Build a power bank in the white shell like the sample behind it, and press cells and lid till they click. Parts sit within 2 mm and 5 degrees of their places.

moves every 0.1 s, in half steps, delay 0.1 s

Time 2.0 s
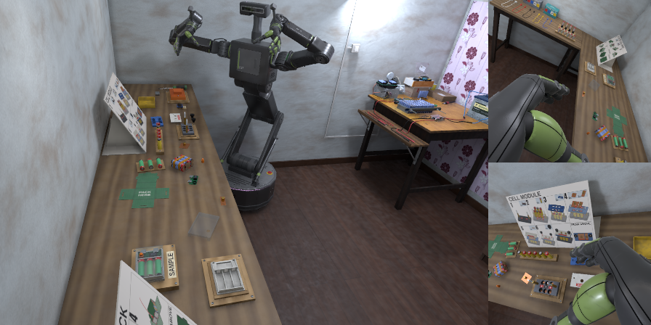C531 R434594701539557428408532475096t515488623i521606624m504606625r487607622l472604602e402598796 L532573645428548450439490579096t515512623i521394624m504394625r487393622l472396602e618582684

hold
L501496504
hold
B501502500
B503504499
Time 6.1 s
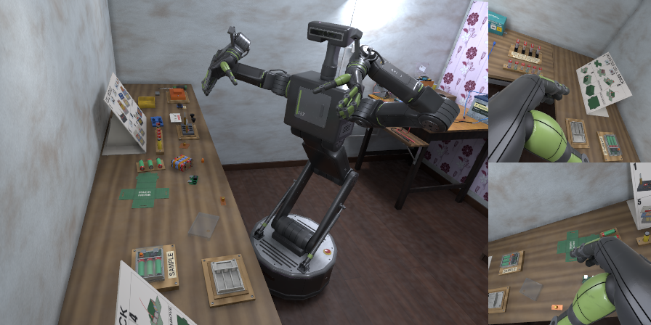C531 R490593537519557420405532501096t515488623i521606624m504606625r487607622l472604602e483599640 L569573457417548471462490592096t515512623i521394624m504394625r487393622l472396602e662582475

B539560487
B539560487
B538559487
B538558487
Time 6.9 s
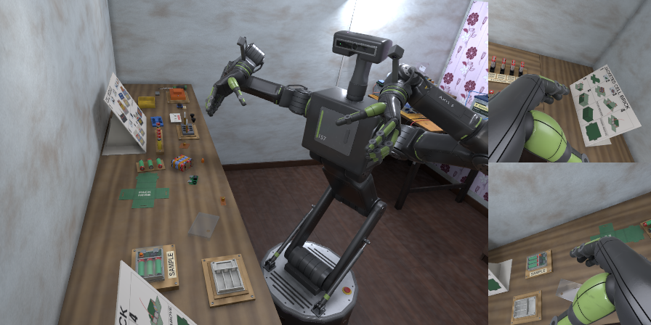C531 R497594485512557419405532508096t515488623i521606624m504606625r487607622l472604602e498599588 L570573399415548478470490595096t515512623i521394624m504394625r487393622l472396602e664582410

B532550489
B531548489
B530546490
B529544491
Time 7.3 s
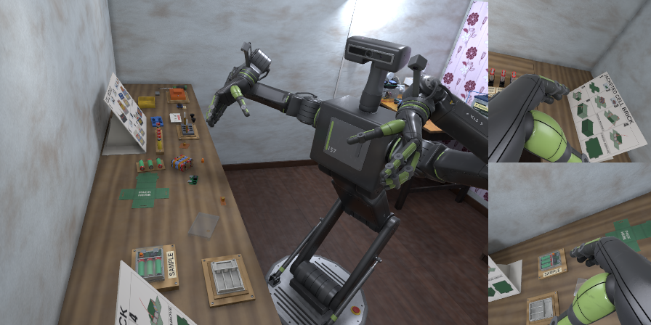C531 R499593464509557418406531511096t515488623i521606624m504606625r487607622l472604602e504599566 L569573375414548481473490596096t515512623i521394624m504394625r487393622l472396602e663582383

B527542491
B525539491
B524537492
B522534492
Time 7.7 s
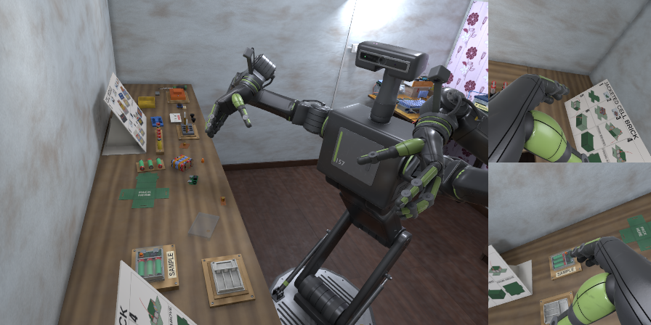C531 R501594446507557418406532514096t515488623i521606624m504606625r487607622l472604602e508599547 L568573355414548483476490596096t515512623i521394624m504394625r487393622l472396602e662582359

B520532493
B519529493
B517526494
B515523495
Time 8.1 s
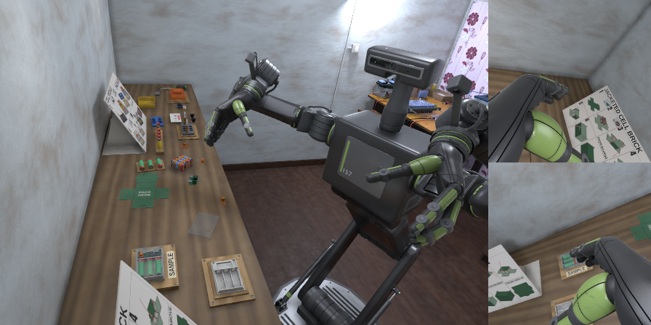C531 R501593432505557418406531516096t515488623i521606624m504606625r487607622l472604602e511599533 L566573340414548485478490597096t515512623i521394624m504394625r487393622l472396602e661582342

B513521496
B511517496
B509514497
B507512498
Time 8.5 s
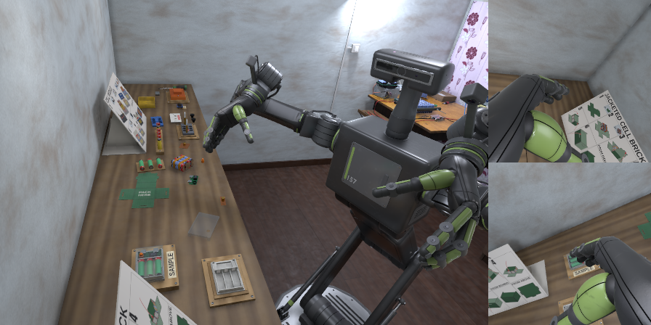C531 R501593424504557418407531517096t515488623i521606624m504606625r487607622l472604602e513599524 L565573331413548486479490597096t515512623i521394624m504394625r487393622l472396602e660582330

B505509498
B504505498
hold
hold
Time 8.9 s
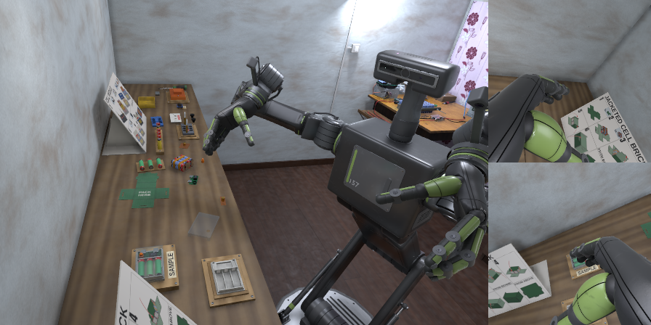C531 R501593420504557418407531518096t515488623i521606624m504606625r487607622l472604602e513598520 L565573327413548487480490597096t515512623i521394624m504394625r487393622l472396602e659582325

hold
hold
hold
hold
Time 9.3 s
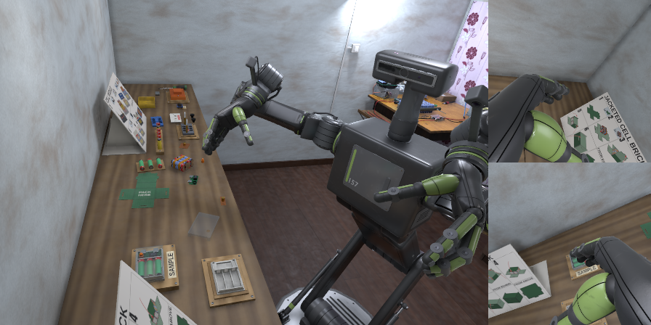C531 R501593421504557418407532518096t515488623i521606624m504606625r487607622l472604602e513599520 L565573328413548487480490597096t515512623i521394624m504394625r487393622l472396602e659582325

hold
Ri498500500m500487500r500495501
Ri496500500m500461491r500472499l501485506
Ri495500500m501444468r501440477l505454502
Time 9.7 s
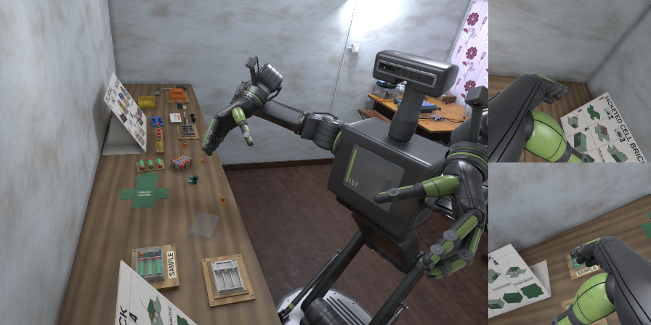C531 R501594421504557418407532518096t515488623i520606624m504598625r487603622l472604603e513599520 L564573328413548487480490597096t515512623i521394624m504394625r487393622l472396602e659582325

Rm502454454r502442452l507437477
Ri498500500m502478461r505468448l506454454
Rl504483460
Rm500499493r500500489l501499481
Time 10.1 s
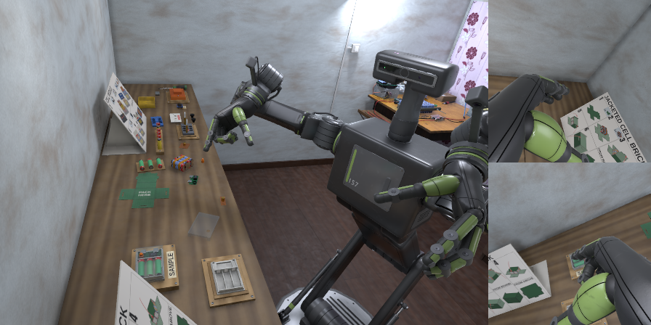C531 R501593421504557418407532518071t515488623i516605624m506544578r490540572l478537572e513599520 L565573328413548487480490597096t515512623i521394624m504394625r487393622l472396602e659582325

Rm500500498l500501494
R500502506t500509501i500491501r500500499l501500496
R494514517503504501500t500512501i500489501
R485530535505510502500t500508501
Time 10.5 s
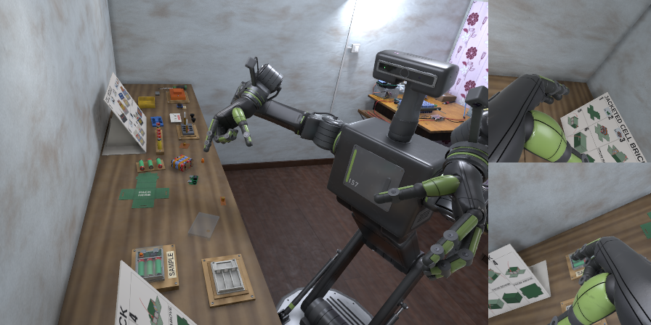C531 R501594421504557418407531518063t515493624i515599625m506544575r490540567l479539561e513599520 L565573328413548487480490597096t515512623i521394624m504394625r487393622l472396602e659582325

R474548557507514502500t500503500i500498500
R465560573510518503500t500502500i500499500
R458566582510520503500
R457564584510520503500
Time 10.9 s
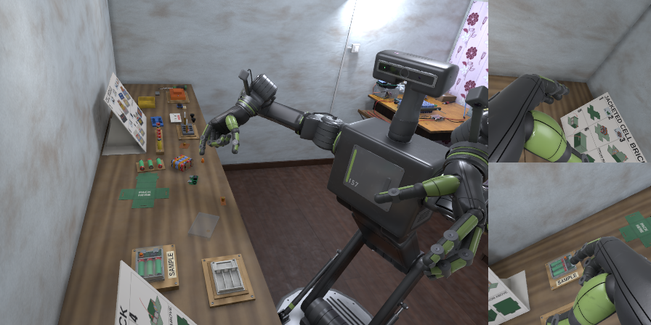C531 R493606434493562422409528531055t515499624i516594625m506544575r490540566l479539560e518603530 L565573328413548487480490597096t515512623i521394624m504394625r487393622l472396602e659582325

R455560587511520502500
R456558589513522501500
R454556589511522502500
R454554588511520500500
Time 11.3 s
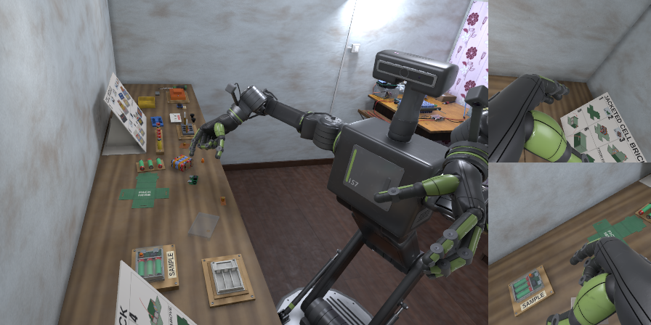C531 R483620454480568429415524547054t515500624i516594625m506544575r490540566l479539560e529608544 L565573328413548487480490597096t515512623i521394624m504394625r487393622l472396602e659582325

R454552588513520500500
R452552590513520500500
R452552588511520500500
R452550588511520500500
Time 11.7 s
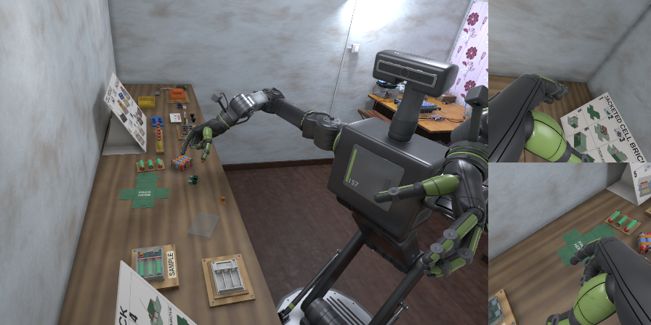C531 R471632474471573439423520560054t515500624i516594625m506544575r490540566l479539560e539609553 L565573328413548487480490597096t515512623i521394624m504394625r487393622l472396602e659582325

R451550591513520500500
R451550591513520500500e515502512
R452546588513520500500e509506507
R451546591513520500500
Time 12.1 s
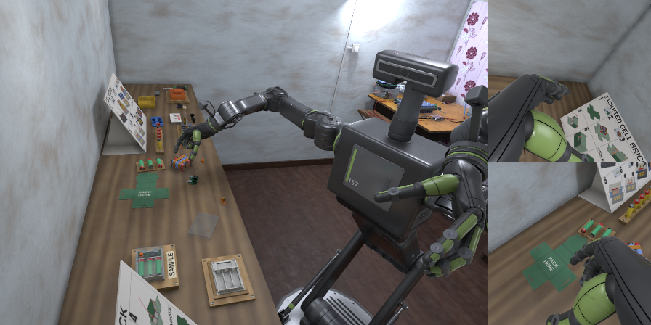C531 R460644494463579450433514573054t515500624i516594625m506544575r490540566l479539560e545608557 L565573328413548487480490597096t515512623i521394624m504394625r487393622l472396602e659582325

R451548591512520498500
R450546589510520498500
R450544589510520498500
R450544589512520498500
